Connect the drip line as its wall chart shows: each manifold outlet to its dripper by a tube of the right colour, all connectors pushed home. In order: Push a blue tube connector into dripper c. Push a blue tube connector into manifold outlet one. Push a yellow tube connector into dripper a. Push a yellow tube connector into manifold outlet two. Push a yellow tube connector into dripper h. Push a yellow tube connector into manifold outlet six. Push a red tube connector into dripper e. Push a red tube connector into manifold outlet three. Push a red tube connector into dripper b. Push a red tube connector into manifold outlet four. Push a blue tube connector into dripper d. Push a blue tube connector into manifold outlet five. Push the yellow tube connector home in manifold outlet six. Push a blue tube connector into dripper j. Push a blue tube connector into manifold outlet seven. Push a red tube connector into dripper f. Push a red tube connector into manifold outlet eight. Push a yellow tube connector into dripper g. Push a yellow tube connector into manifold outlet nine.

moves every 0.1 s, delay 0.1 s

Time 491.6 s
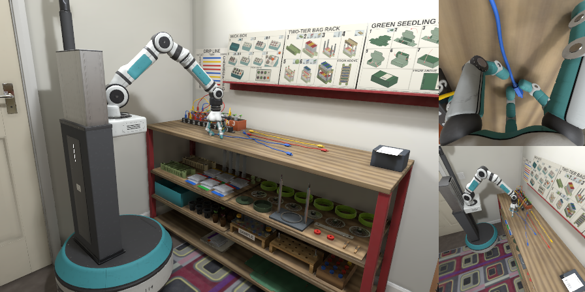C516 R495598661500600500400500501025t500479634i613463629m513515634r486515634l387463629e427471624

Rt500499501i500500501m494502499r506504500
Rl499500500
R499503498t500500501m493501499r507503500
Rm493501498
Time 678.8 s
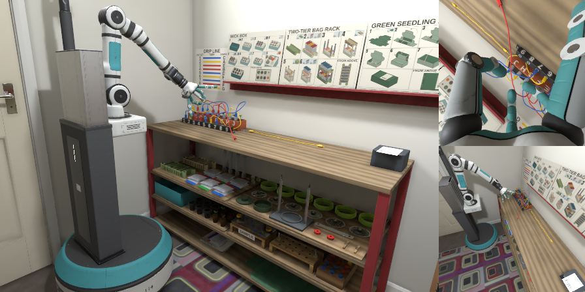C516 R479549665573567511486500599040t500472632i612463629m516523632r483523633l390465632e375447599

R515504476516529507500
R516505477516529507500
R517506478516529507500
R519506479516529506500l496498496
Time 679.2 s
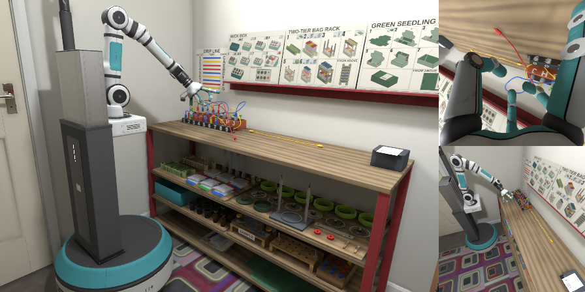C516 R485551654568573497530476592040t500472632i612463629m516523632r483523633l390465632e379447602

R520507481515530506500
R521507482514530506500l497499497
R522508483514530505500l500500499
R522508484514530505500
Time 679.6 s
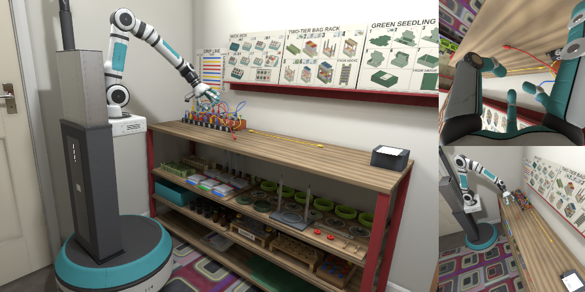C516 R494554646558581486569462561040t500472632i612463629m516523632r483523633l387463629e388448606

R523508485514530505500
R523509485514531505500l499500500
R524509486513531505500l500500501
R524509487513530504500l500500501
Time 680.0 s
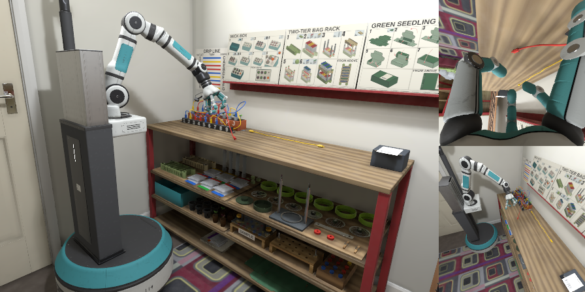C516 R503558640543588480590459514040t500472632i612463629m516523632r483523633l386463628e399452610

R523510488513530504500
R523511488513531505500
R523512489513531506500
R523512490513530506500
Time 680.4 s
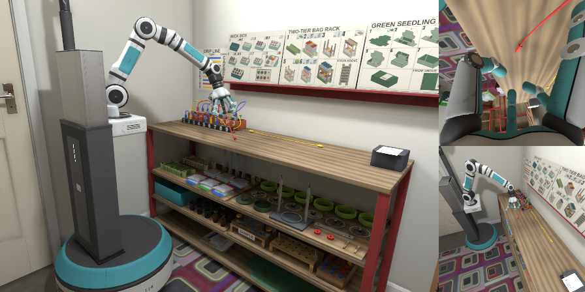C516 R512562635527595482588468464040t500472632i612463629m516523632r483523633l388464630e413458612

R521512491513530507500
R520513491513530508500
R518514492512529508500
R515515493512528508500
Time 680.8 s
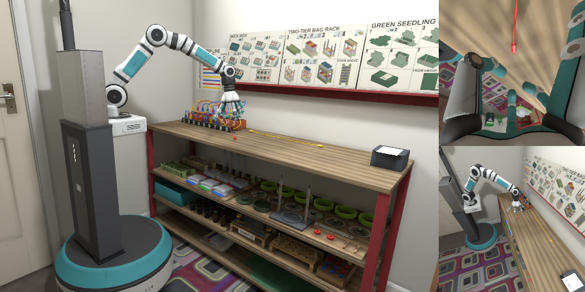C516 R520567633512599490568485428040t500472632i612463629m516523632r483523633l389464631e423464611

R510513495511524508500
R506510496508517506500
R504506498505510504500
R501503498502505502500
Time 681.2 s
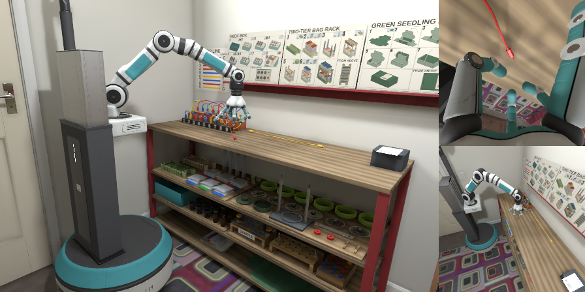C516 R523572631500600503541503409040t500472632i612463629m516523632r483523633l389464631e433472608

hold
R500501499
hold
R500503499500499500500
R499507501500498500500
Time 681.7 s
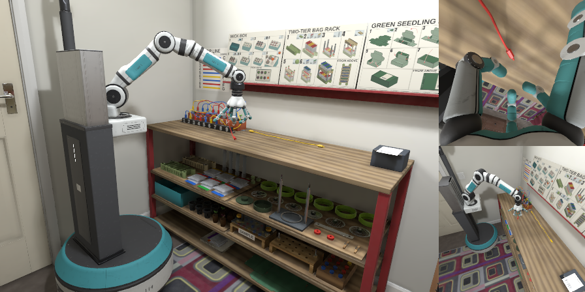C516 R523572631499600503539503408040t500472632i612463629m516523632r483523633l389464631e433472608

R498513505500497500500
R498520509499495499500
R497525511498494499500
R496527512498493500500
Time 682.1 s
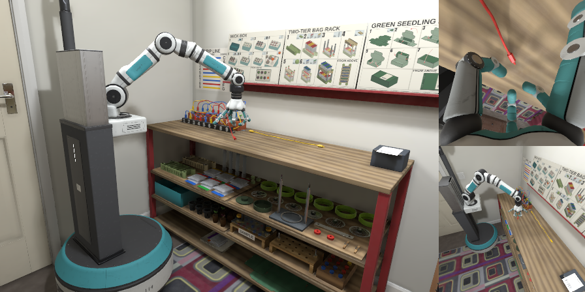C516 R522579635500600502545502411040t500472632i612463629m516523632r483523633l389464631e435474611

R496525511499494500500
R497519507500496499500
R498511504500497499500
R499505501
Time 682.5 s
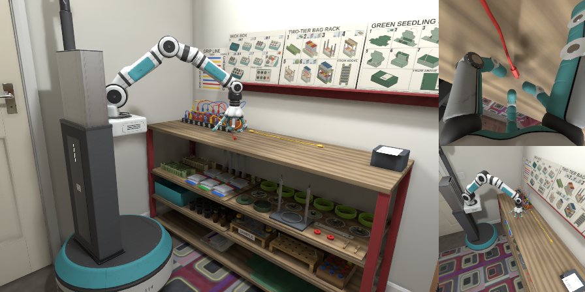C516 R521588639500600500552500414040t500472632i612463629m516523632r483523633l389464631e436477613

hold
hold
R500504501501501501500
R500508505501502501500
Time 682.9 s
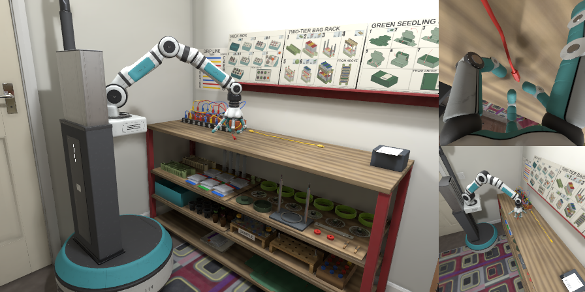C516 R521589640500600501552501415040t500472632i612463629m516523632r483523633l389464631e437477614

R499513507502503501500
R499516506502503501500
R499516503502502501500
R500513501501501500500
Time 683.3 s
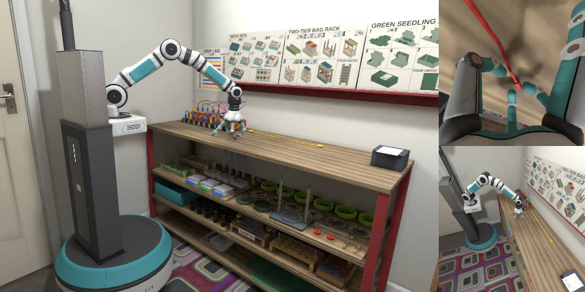C516 R520595643498600503549503413040t500472632i612463629m516523632r483523633l389464631e439480615

R500507500
R500504499
hold
hold
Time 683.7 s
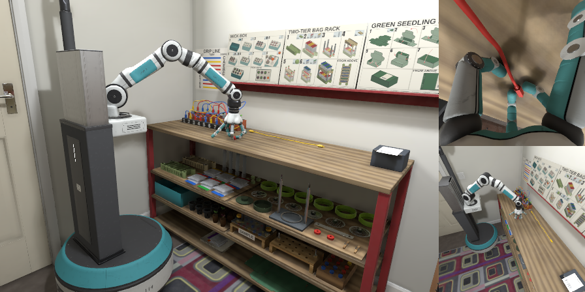C516 R520597643499600503548503413040t500472632i612463629m516523632r483523633l389464631e440481615

Rt500501500m499499500r501498500
Rt500505500m497496500r503496500
Rr503496500
Rt500504500m497496500r503496500
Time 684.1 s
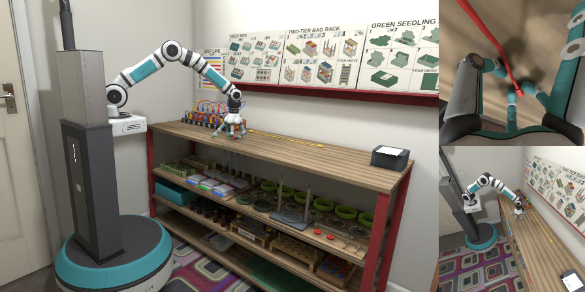C516 R520597643499600503548503413035t500475632i612463629m515521633r485521633l389464631e440481615

Rt500504500m500501500r504496500
Rt500504500r504496499
Rt500501499i500500501m498498499r502498498
Rt500503497i497501503m495494497r504496496l501500501
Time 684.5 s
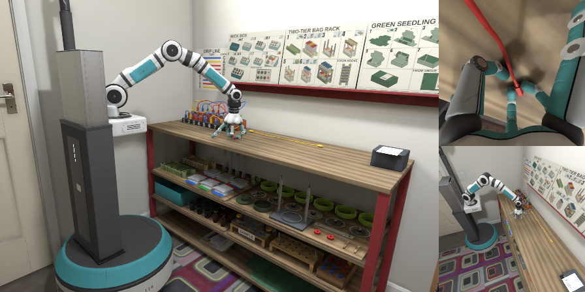C516 R520597643499600503548503413028t500480632i613463629m515520633r487516633l389464631e440481615

Rt500506494i494502505m492491494r505494494l504501503
Rt500508494i492503507m492491493r507493494l507502506
Rt500506497i494502505m493493495l506502505
Ri497501503r506498498l506502505
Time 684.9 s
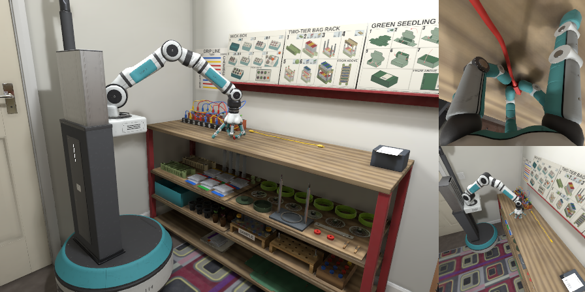C516 R520597643499600503548503413016t500487627i603467638m513513630r488510629l394466636e440481615

Rt500501501i498501501m493496497r505499499l506502504
Ri498501501r505500500
Rt500493506i510497492m497502502r500506504l492498494
Rt500492507i511496491r499507505l490497492
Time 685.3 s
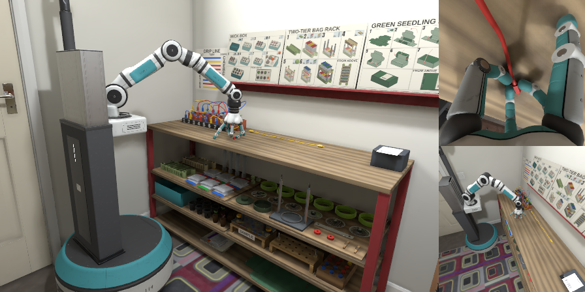C516 R520597643499600503548503413016t500486629i603467638m513513632r488509630l397467638e440481615

Rt500492506i510497491m496503501r500508504l490497491
R500498499t500495503r501507503l496498496
R500494498i504499497r503506502l496499496
R500487498t500499500i502499498m496499499l497499498
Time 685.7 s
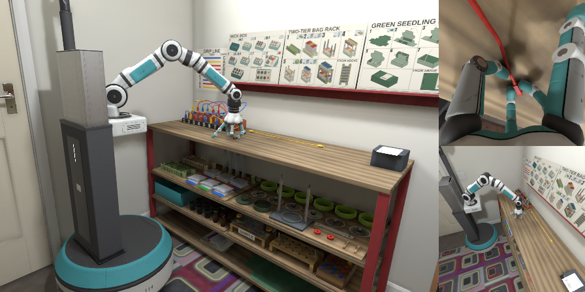C516 R520595643499600503548503413027t500478635i610464632m512517634r487517634l391464632e439480615

R501480499i503499497m496498498r504503500l496499496
R501475500t500501499r504502499l497499497
R500475500t500502499m495497497r504501499
R500480499m495496496r504500498
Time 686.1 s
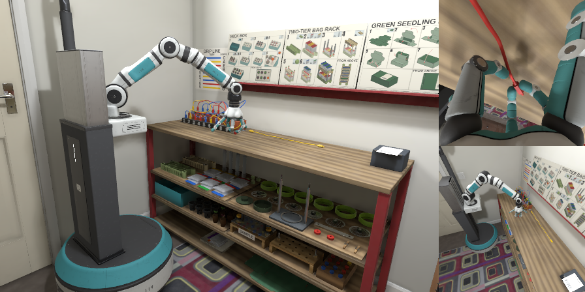C516 R520585643499600503548503413027t500479634i613463629m513518635r487518635l387463629e436476614

R500488499t500503499r505500498
R500495499t500503498m494495495
Rr505499497
Rt500502498r506499497
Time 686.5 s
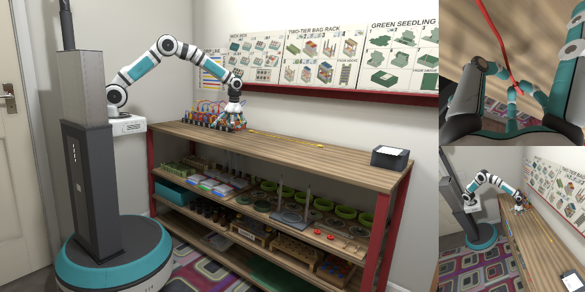C516 R520582643499600503548503412025t500481633i613463629m513517634r487517634l387463629e435475614

Rm493495495r506498498
Rm493495494r506498497
Rm492495494
Rr507499497
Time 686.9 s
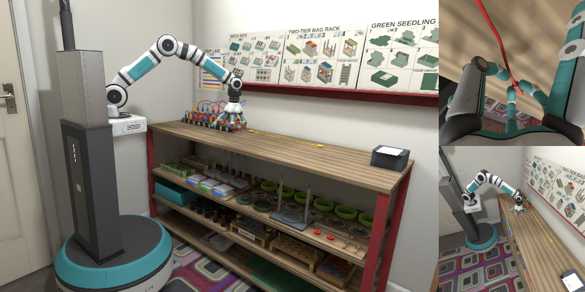C516 R520582643499600503548503413023t500481632i613463629m513516633r487515633l387463629e435475614

Rt500501500
Rm491495494
Rr508499497
hold
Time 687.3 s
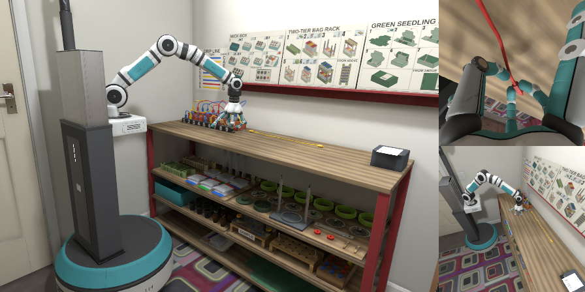C516 R520582643499600503548503413023t500481633i613463629m513515633r487515633l387463629e435475614

Rm490495494
R500499500502501499500r509499497
R499496502506502498500
R497490506511504497500m489495493r509499496
R495485511516506495500
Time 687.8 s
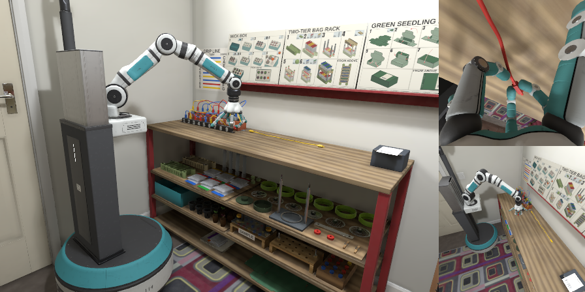C516 R520580645502599511546509411023t500481633i613463629m513515633r488515633l387463629e432472612

R493481516520508493500r510499496
R492479520522510492500m488495493
R490479523523512492500m488495492
R487480527522514492500r511499495
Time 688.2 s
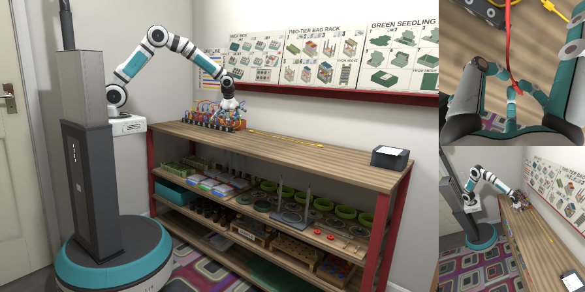C516 R517570655518590540535532412023t500481633i613463629m513515633r487515633l387463629e422463608

R486482530521514493500
R486485532520513496500m487495492
R486489533519512498500
R487493534518511500500m487495491r512499494
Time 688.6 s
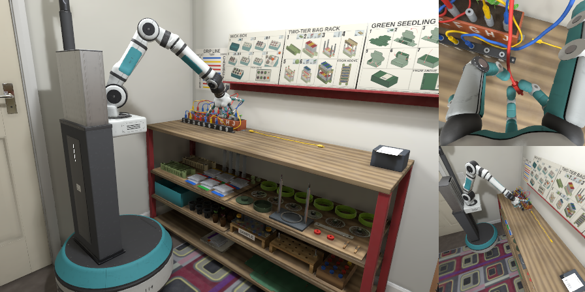C516 R511563670535573558521555419023t500481633i613463629m513515633r487515633l387463629e413457608

R487497534518511502500
R489501535519510504500m486495491
R491505535520510505500r513499494
R494511534521510506500
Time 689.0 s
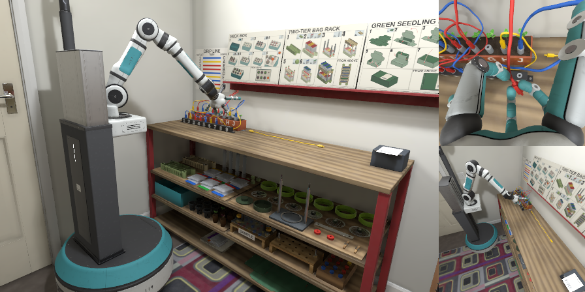C516 R507563686542557570506576435023t500481633i613463629m513515633r487515633l387463629e413458612

R498517532521511506500m485495491
R502521528519510504500m485495490
R505521522514508502500
R506518514509506501500t500501499r514499493
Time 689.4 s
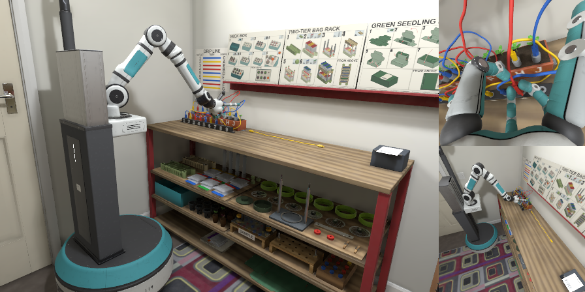C516 R508570700549541577493590457023t500481633i613463629m513515633r487515633l387463629e421466621

R505513507505503501500m484495490
R503507503502501500500r515499493
R501503501
hold
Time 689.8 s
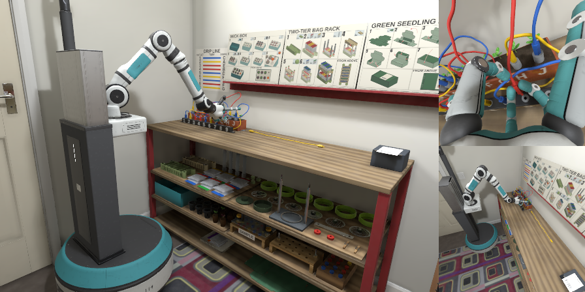C516 R509574702552538577491592461023t500482632i613463629m513515633r487515633l387463629e424469623

Rt500501500
Rm483495489r516499492
R501502498501500501500
R501506497502501502500
R501510497502502503500m482495489r517499492
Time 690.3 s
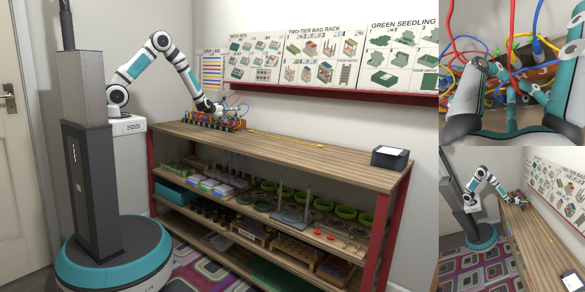C516 R509575702551537577490592462023t500482633i613463629m513515633r487515633l387463629e425470624

R501511497502502504500
R501510497502501504500
R501508497m482495488
R501506498m481495488r518499491
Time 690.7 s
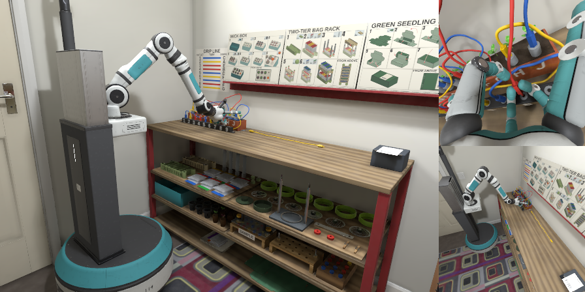C516 R509579701551538577484592465023t500482633i613463629m513515633r487515633l387463629e428472624

R500504499
R500504499
hold
Rm480495488r519499491
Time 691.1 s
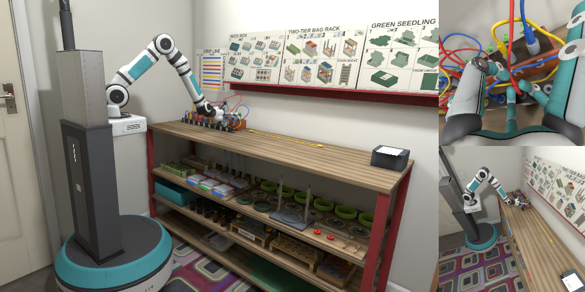C516 R509580701551538577485592465022t500481633i613463629m513515633r487515633l387463629e428472625

hold
Rm480496487
R499503498499500501500r520499490
R499503497496500502500
R498503496494500504500m479496487r520500490
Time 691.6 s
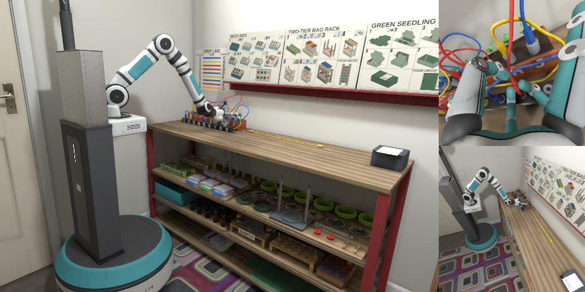C516 R509580701551540576484591463022t500481633i613463629m513515633r488514633l387463629e427472624

R498503496493500505500
R497503495492500505500
R497504495492500505500r521500490
R497504495492500505500m478497487
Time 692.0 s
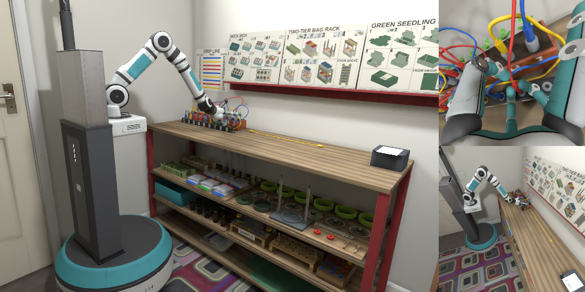C516 R509580701548550572478586454021t500482632i613463629m512514633r488514633l387463629e425469624

R497505495492500506500r521501490
R497506494492500506500t500500501
R497507494492500505500
R497507495493501504500t500498502m477498486
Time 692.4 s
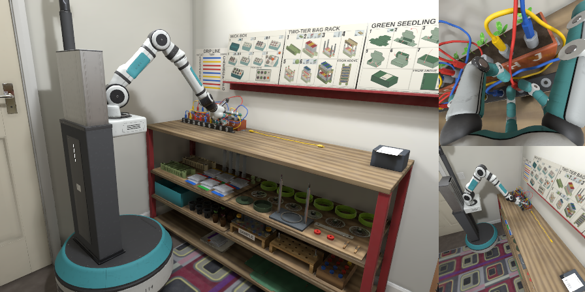C516 R508581700544561566472579446020t500483631i613463629m513514633r488514633l387463629e423468623

R498506497496501503500t500498502
R499506500498500502500r522503490
R501507500t500499501m477500488
R502507500t500500501r522504491
